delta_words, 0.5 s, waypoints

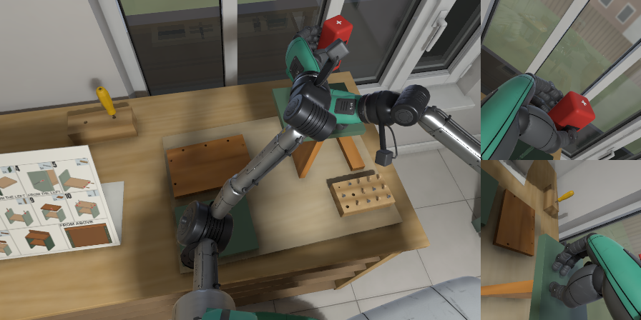R 188 632 463, -10 92 37, -97 -18 17, 16, tips 15 31 124, 24 62 125, 6 62 125, -10 40 66, -21 39 59. L 177 435 517, 70 25 67, 69 3 -73, 38, tips 18 -20 124, 22 -72 126, 4 -73 125, -13 -75 121, -27 -69 109. Base. Camera 880, 1 87 50, 100 -1 0

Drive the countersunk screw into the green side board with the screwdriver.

R left 1 down 4 tipaway 0 open 3t506497501i500500500m500500501r500500500l500500500 L left 1 up 1 near 1 tipaway 0 close 15t502484497i500509498m500505498r500501500l500500500 B500500500
